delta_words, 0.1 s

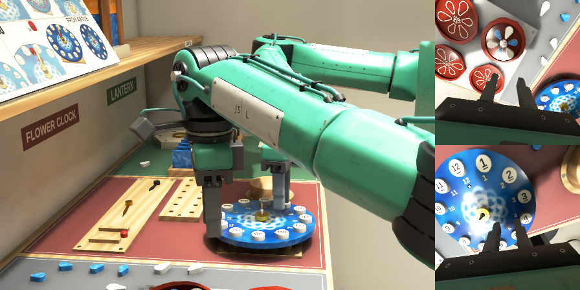R 113 369 939, 1 100 0, 37 0 93, 26. L -15 299 682, 0 100 0, -11 0 99, 36. Base. Camera 435, -1 26 96, 100 3 0

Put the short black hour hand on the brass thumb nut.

R left 31 away 31 cw 9 L near 1 B500500500
